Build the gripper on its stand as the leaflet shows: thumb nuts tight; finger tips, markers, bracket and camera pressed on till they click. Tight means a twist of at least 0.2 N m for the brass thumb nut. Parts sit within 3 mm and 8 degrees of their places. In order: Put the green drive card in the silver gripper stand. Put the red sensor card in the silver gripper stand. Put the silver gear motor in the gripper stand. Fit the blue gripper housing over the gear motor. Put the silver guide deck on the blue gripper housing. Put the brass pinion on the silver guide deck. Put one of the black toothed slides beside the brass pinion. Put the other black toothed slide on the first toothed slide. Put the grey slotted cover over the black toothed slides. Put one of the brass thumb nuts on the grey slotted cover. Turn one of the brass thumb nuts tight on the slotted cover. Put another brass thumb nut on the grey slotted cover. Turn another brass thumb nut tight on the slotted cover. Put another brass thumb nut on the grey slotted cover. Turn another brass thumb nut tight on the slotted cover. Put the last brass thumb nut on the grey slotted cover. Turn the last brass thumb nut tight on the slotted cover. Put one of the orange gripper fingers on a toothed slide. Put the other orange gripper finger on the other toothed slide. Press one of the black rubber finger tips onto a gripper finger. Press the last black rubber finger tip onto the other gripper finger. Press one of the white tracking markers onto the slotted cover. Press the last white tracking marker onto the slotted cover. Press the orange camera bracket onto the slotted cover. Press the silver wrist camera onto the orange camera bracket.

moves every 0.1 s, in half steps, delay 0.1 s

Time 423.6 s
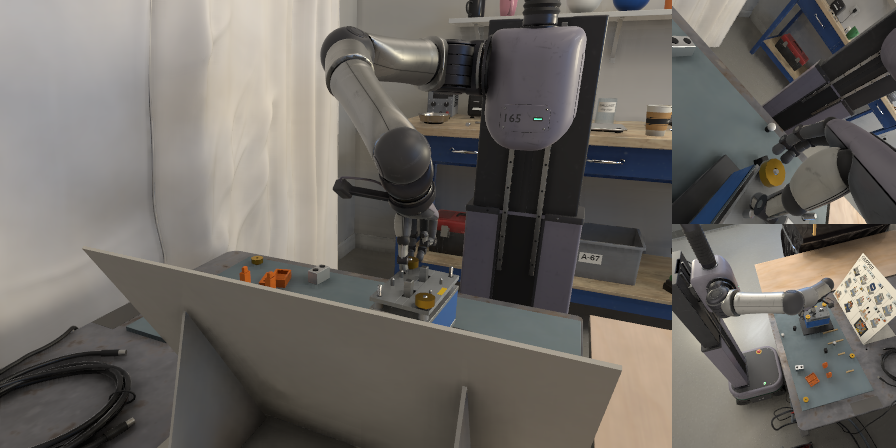C518 R529571421499600500546500589042t510508604i520562606m505563605r492534555e505496462

Rt498499500
Rt499499500
Rt500499500
Rt503501500
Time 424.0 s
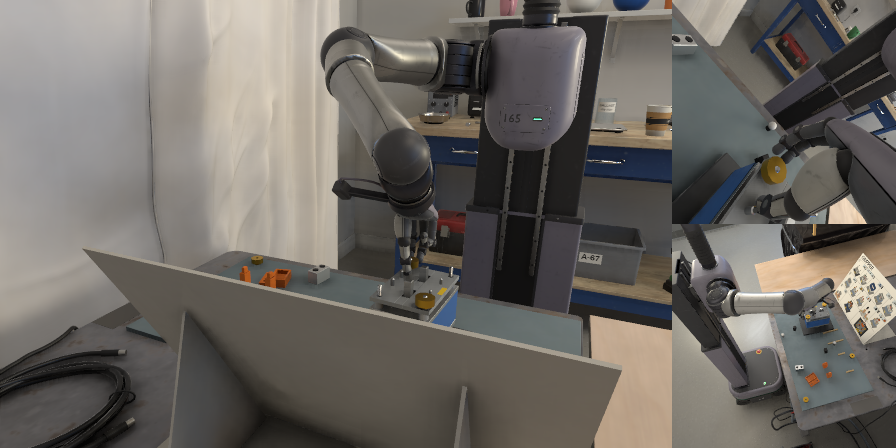C518 R529571420499600500546500589041t507509604i520562606m505563605r492534555e505496462

Rt504503500
R500498502t505504500
R499500504t505504500
Rt503504500
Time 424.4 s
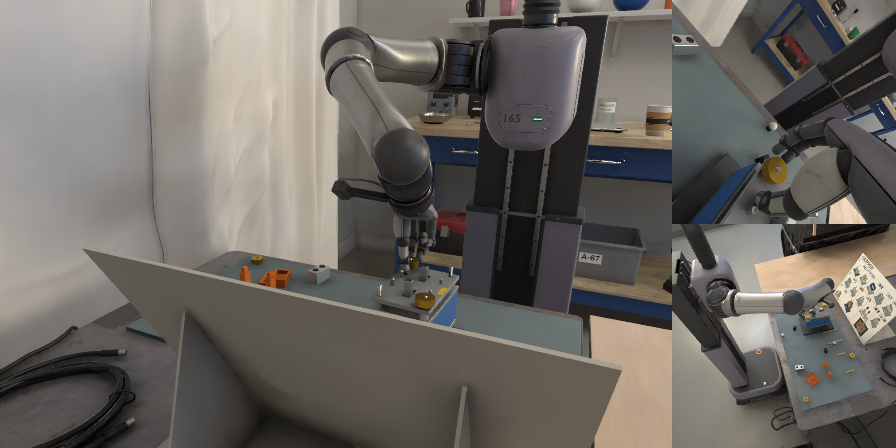C518 R529571420499600500546500589038t510512604i520562606m505563605r492534555e505496462

hold
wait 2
R504498499
Rt500503501i500495500m500496500
Rt500504501i500494500m500495500
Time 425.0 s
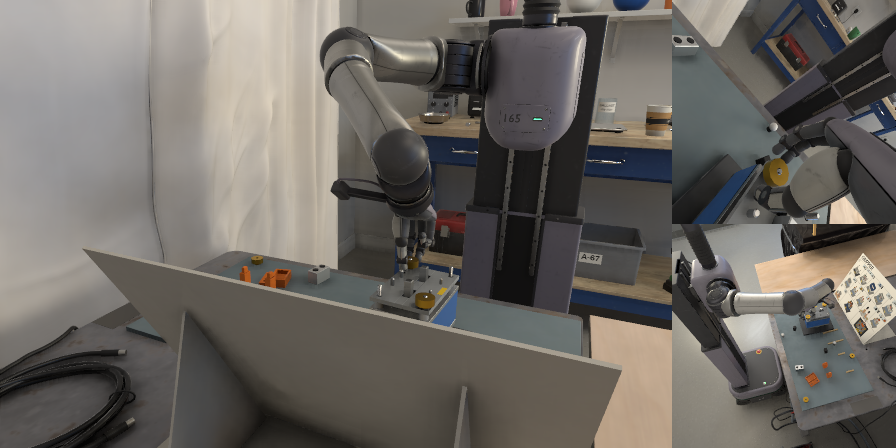C518 R528571421499600500546500589035t512516604i520562606m505563605r492534555e505496463

Rt500504500i500494500m500495500
Rt500506500i499494500m500495500
Rt500506500i500494500m500495500
Rt500505500i500494500m500495500
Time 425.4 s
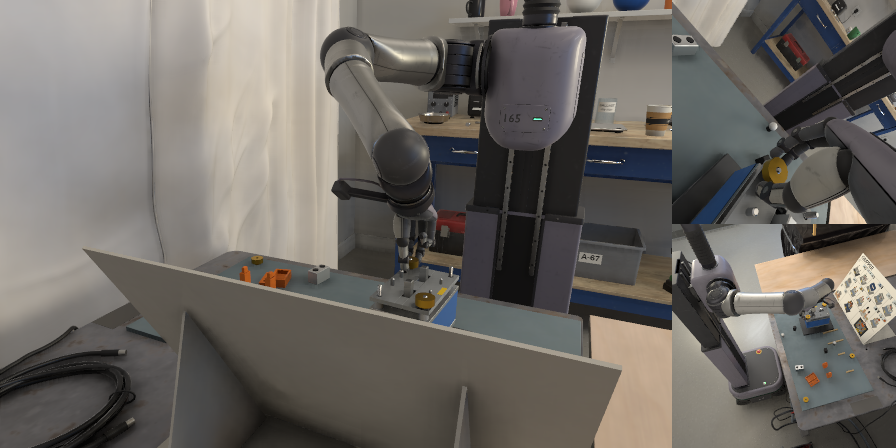C518 R529571421499600500546500589024t513520605i520556606m505558605r492534555e505496462

Rt500500499i500498500m500497500
Rt501513496i499493497m500494497r500500499
Rt502525491i497487495m499489495r500500498
Rt504534485i497483493m499485492
R504498501500502500500r500500498
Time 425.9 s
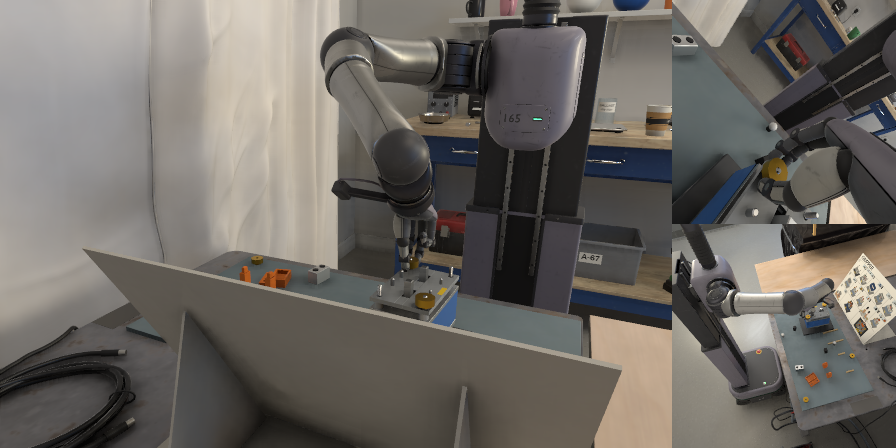C518 R529571421499600500546500589018t513523604i520552605m505554605r492534554e505496462

R504498501500512500500i497483493m500484493r500500498
R504498501500526500500t503531486r500500498
R504498501498546500500r500500498
R504498501498558500500r500500498
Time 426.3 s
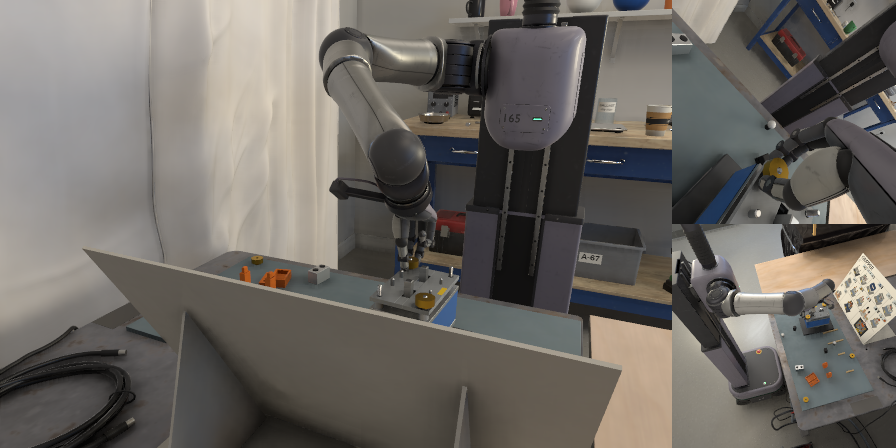C518 R528571421499600500552500586016t513525604i519552605m506554605r492534552e505496463

R504498501500558500500
R504498501500548500500m498483492r500500498
R504496499500530500500
Rt509531485i499486494m498482491r500501498
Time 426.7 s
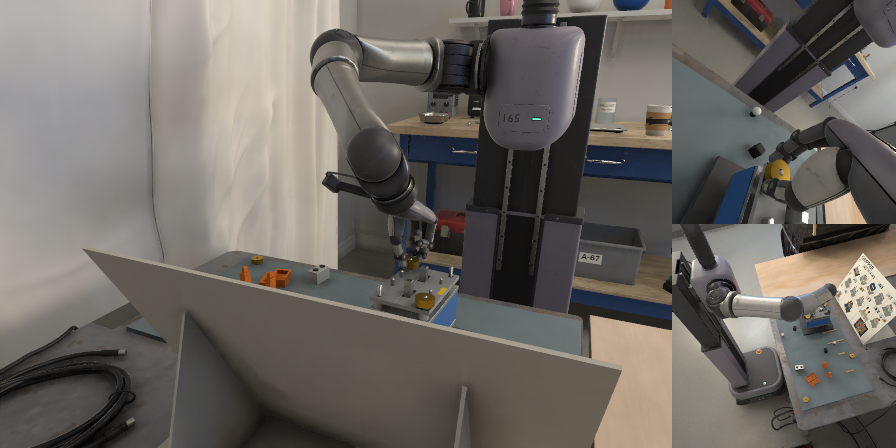C518 R528571421499600500576500565015t508525604i519550605m507555606r492534550e501496469

hold
Rt512531486i498487495
hold
R504498499498506500500i497488495r500501499
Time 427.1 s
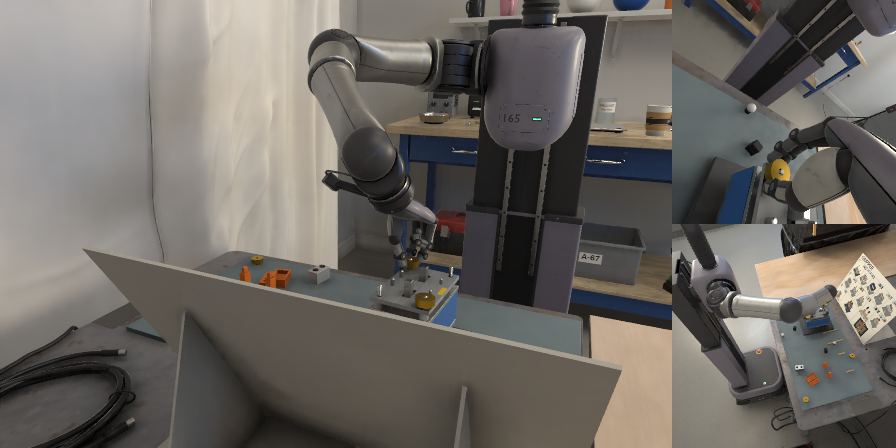C518 R528571421500600500580500560015t508525604i521549604m507555605r492535548e500496470

R504498499498524500500
R504498499500542500500t512532485
R504498499500538500500
R505496497500524500500t513532485m496480490
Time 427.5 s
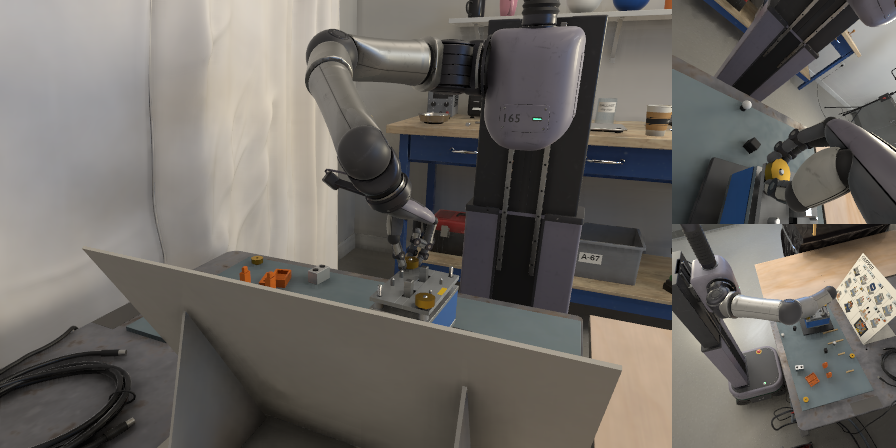C518 R528571421500600500586500551015t508525604i521548604m508556605r492536547e499496472

hold
Rt514532485
Rt506530485i497490495m503480491
Rt498515492i498490496m505482492
